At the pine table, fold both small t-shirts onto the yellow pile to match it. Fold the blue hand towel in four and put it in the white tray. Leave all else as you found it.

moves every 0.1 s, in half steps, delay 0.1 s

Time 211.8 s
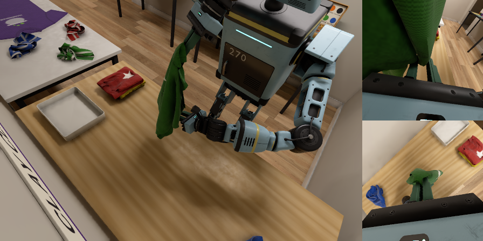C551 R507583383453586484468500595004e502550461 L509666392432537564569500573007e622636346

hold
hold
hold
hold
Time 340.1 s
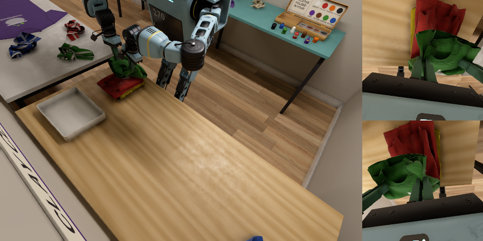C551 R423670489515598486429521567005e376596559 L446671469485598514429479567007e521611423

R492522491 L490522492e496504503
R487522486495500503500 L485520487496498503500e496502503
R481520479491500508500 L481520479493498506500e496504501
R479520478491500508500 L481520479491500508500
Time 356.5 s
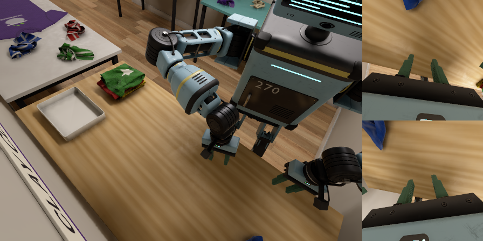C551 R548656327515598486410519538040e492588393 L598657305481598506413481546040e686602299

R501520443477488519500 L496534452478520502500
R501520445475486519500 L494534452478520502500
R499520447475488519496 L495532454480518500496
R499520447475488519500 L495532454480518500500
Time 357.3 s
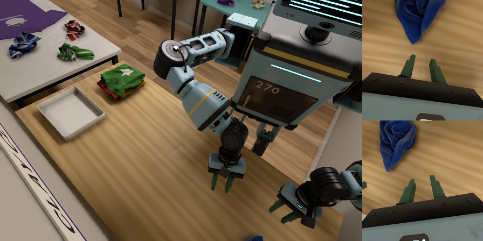C551 R548665303495589454401503516036e501591381 L596671285478596482431497572036e685607299

R500504490495498505497 L498506492496502501497
R500498500498500500497 L498498500500500500497
hold
R500500500
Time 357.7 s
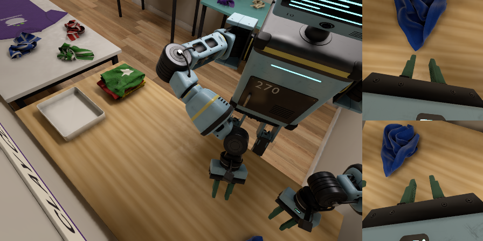C551 R548665301493587450401500514033e501592380 L596673283477595479433500575033e684607299

hold
hold
hold
L497520495501510494500
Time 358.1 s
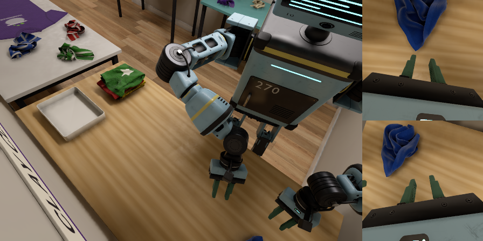C551 R548665301493587450401500514033e501592380 L596673283477595480433500575033e684607299

L494542489503522487500
L493552487505526485500
L493548487505526483500
L493548487505526483500
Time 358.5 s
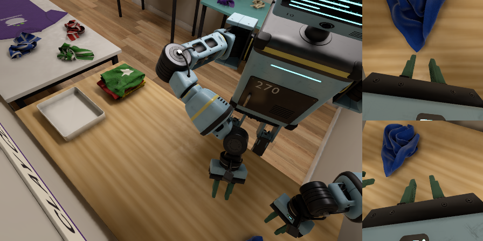C551 R548665301493587450401500514033e501592380 L595682280485598486447504585033e677611299

L493550487505528485500
L495550487503526485500
L495548485503526483500e452514506
L495548487503526483500e449514508
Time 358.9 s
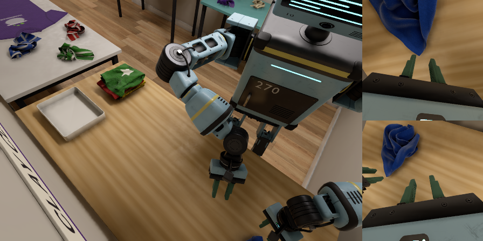C551 R548665301493587450401500514033e501592380 L594693278495600491466506594033e668615300

L493542487503524485500
L496526493502516491500
hold
hold
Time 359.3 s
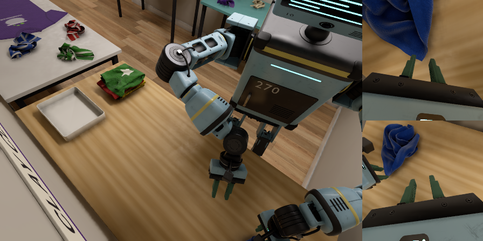C551 R548665301493587450401500514033e501592380 L593699276501600494478507597033e661618302

hold
L500510498
L500522498
L500526500
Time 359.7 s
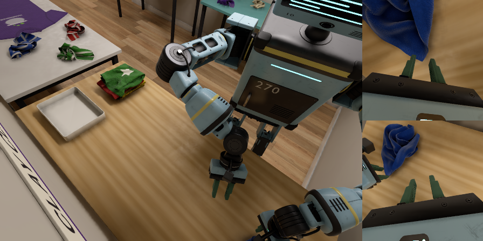C551 R548665301493587450401500514033e501592380 L593701276501600493478507597033e661619302

L500524500
L500524500
L502524500
L502524500
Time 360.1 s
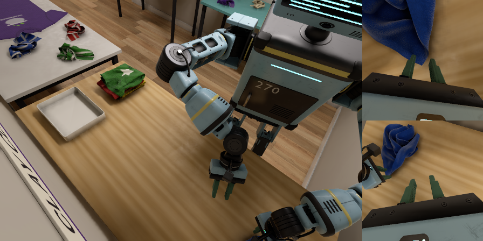C551 R548665301493587450401500514033e501592380 L593706276501600493478507597033e659622304

L500524500
L498514500
hold
L500500500
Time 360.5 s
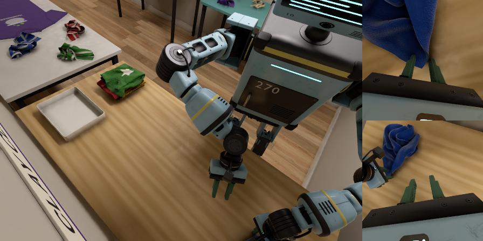C551 R548665301493587450401500514033e501592380 L593709276501600493478507597033e659624304

hold
hold
L500504500
L500506500
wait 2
L502504498500500500495
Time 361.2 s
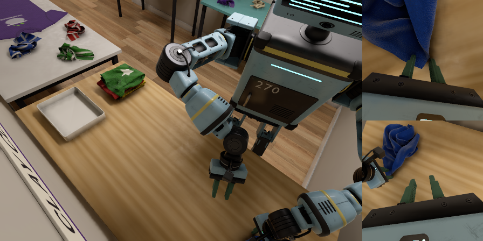C551 R548665301493587450401500514033e501592380 L593710276501600493478507597033e658624304

L502504498500500500491
L502504498
L502504498502500500494
hold
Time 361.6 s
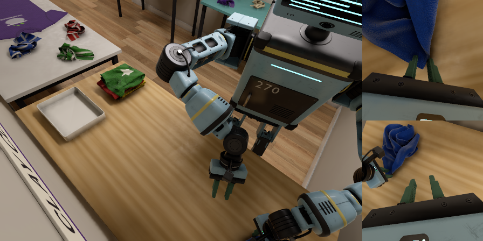C551 R548665301493587450401500514033e501592380 L593710275501600493478507597019e658624304

L500506498500500500497
L502506498
L502504498502500500495
L501504496
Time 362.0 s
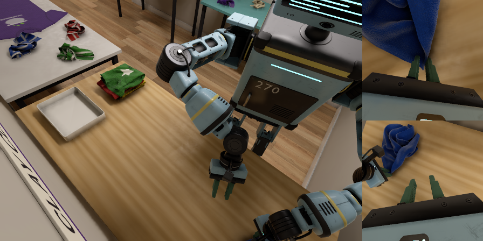C551 R548665301493587450401500514033e501592380 L593710274501600493478507597012e658624304

L502506498500500500494
L503506495500500500494
L503506495
hold
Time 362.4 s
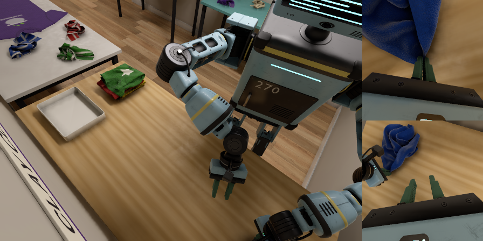C551 R548665301493587450401500514033e501592380 L593710274501600493478507597004e658624305

hold
L502506498
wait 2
R495498513 L500488498500502498500
R488496529 L498472498500504498500
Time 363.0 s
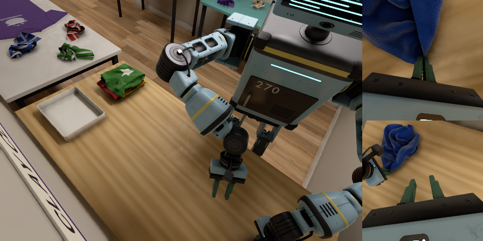C551 R548665301493587450401500514033e501592381 L593710273501600494478507597004e658624304

R485494538 L494460499500504500500e504472491
R486494540 L495456503498506500500
R481492539498492500500 L499444506494510501500
R477490537498484500500 L504432509492514502500
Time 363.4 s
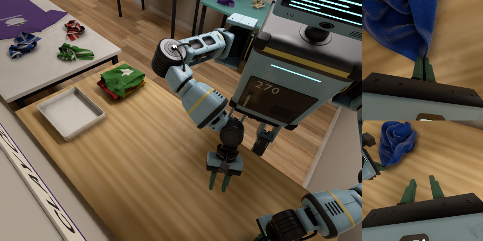C551 R545664309493586450401500514033e495590388 L592701274501600492482508598004e660618302

R475490538498482498500 L504424509488514502500
R477492537498482498500 L502424512489514504500e532450487
R475492538496480499500 L504424511488516502500
R475490538496480499500 L504424511488516502500
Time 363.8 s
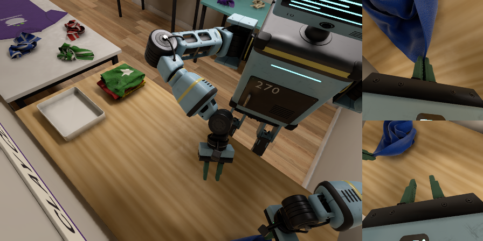C551 R539662317500585448400501500033e488590400 L593685276497599484492516598004e668607299

R475490540498482500500 L502424512488516502500
R475492540498482500500 L504424511488516502500
R475490538496480499500 L504424511488516502500
R475490538496480499500e482492563 L502424512490514502500e523456501
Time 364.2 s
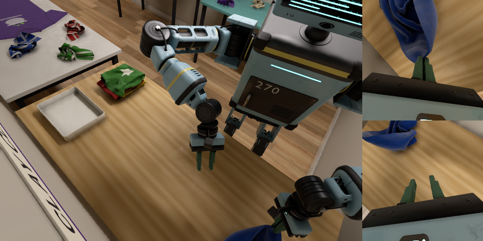C551 R534660326508584446401500485033e482589413 L594668278493597475504525597004e674599299

R475490538498482498500 L502424512489514504500e521454502
R475490540498482498500 L502424510488516502500
R475492540498482500500 L504426511488516502500
R475490538496480501500 L502422512488516502500
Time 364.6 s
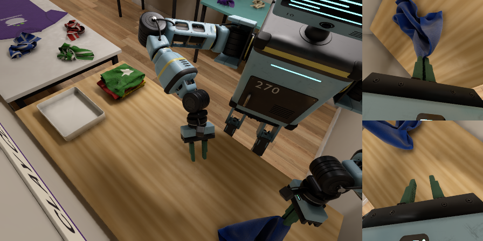C551 R529658334517582446404501472033e480589427 L594652281488594468514533593004e678590299

R475490538496480499500 L502424512488516502500
R477492537498482498500 L502430512490514502500
R484494524 L501454506495508503500e511474506
R495498507500496500500 L500484502
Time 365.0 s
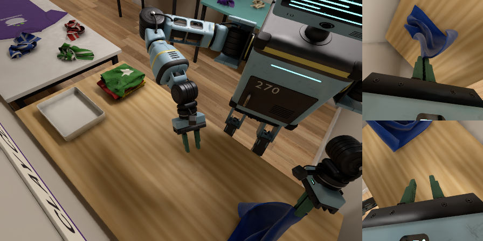C551 R524655342524581446409500459033e479591439 L595636283482591462523541588003e682583300

L500500498500500500500
hold
hold
L500500502
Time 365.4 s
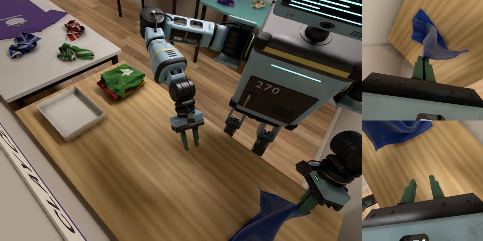C551 R524655342525581447409500459033e479591439 L595635283482591462523541588003e682583300

hold
hold
hold
B499499498
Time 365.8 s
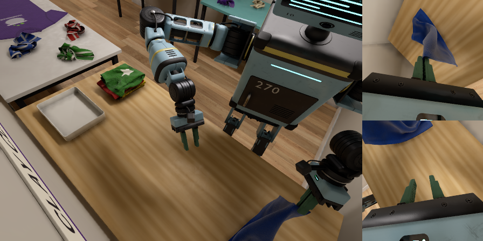C551 R524655342525581447409500459033e479591439 L595635283482591462523541588003e682583300

B496495487
R498500502 B490488471
B484481454
B479476442
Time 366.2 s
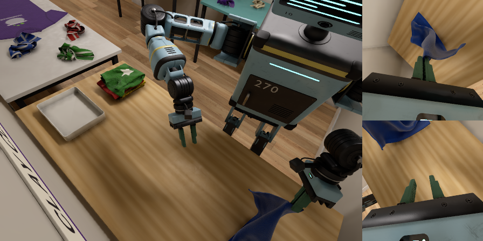C551 R518655351521581446407500464033e479591455 L586636288479591464527541587003e671583302

B476474436
B477474437
B480477445
B485483458
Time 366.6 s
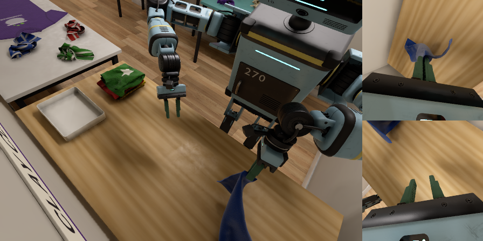C551 R502655387511581442402500482033e483591495 L557635312473591468543541580003e643583308

B491490474
hold
hold
hold
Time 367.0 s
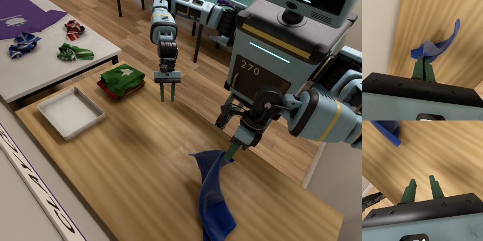C551 R499655399507581441401500488033e486591504 L549635321471591469548541577003e637583311

hold
hold
hold
hold
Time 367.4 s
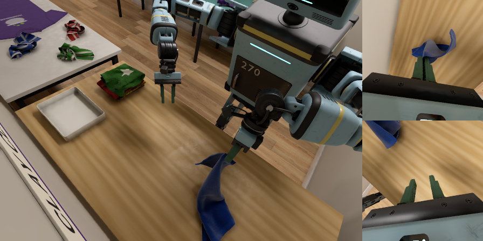C551 R499655398507581442401500488033e486591504 L549635320471591469548541577003e637583311

hold
hold
hold
hold
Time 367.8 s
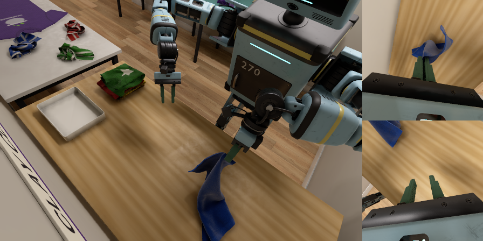C551 R499655398507581442401500488033e486591504 L549635320471591469548541577003e637583311

hold
hold
hold
hold
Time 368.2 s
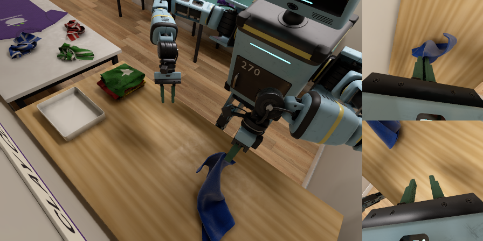C551 R499655398507581442401500488033e486591504 L549635320471591469548541577003e637583311

hold
hold
hold
hold
